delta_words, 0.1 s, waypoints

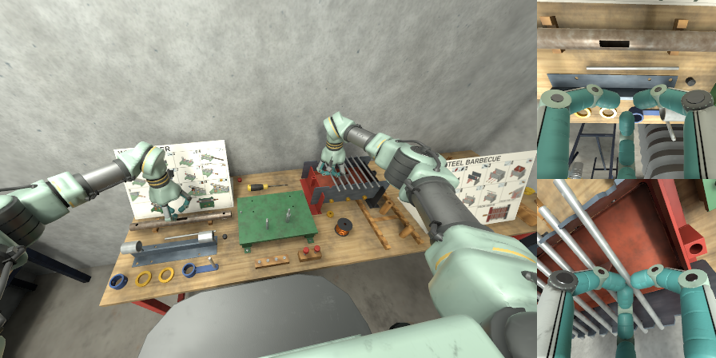R 273 564 575, 17 98 3, -60 8 79, 5, tips 0 -10 131, 12 7 132, -6 2 132. L -330 569 374, 2 99 -11, 76 5 64, 18, tips 0 17 133, 15 -8 132, -15 -8 132. Base. Camera 1522, 0 72 69, 100 0 0

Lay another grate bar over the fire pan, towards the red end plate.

R away 2 tipaway 0 close 5t500501499i495498498m504500497 L left 1 tipaway 0 close 1t500500500i500500500m500500500 B500500499
